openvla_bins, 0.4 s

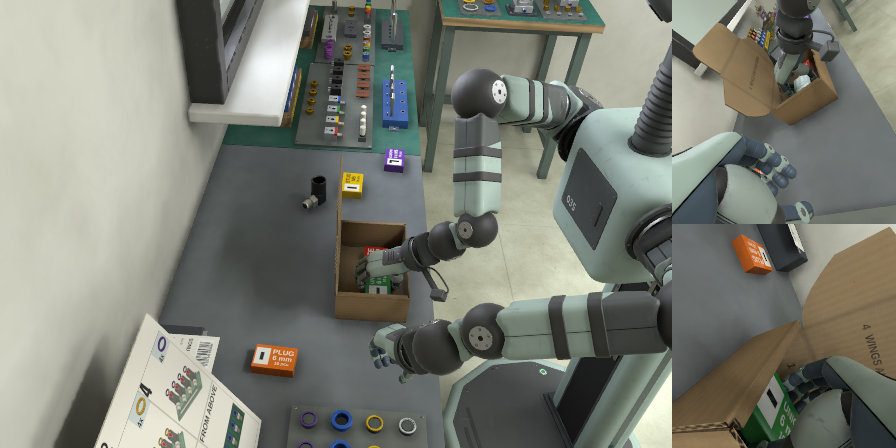R 81 124 1228, -12 54 83, -99 -13 -6, 45, tips 11 7 104, 18 65 105, 4 66 105, -10 67 102. L 97 228 974, -3 75 66, 45 60 -66, 24, tips 13 -21 104, 17 -58 105, 4 -58 105, -10 -58 102. Base. Camera 936, 3 -75 -66

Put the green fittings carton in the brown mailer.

128 128 128 128 128 128 118 127 120 129 128 132 129 128 130 129 129 129 128 128 128 128 128 128 128 79 128 128 128 128 128 128 128 128 128 128 128 128 128 128 128
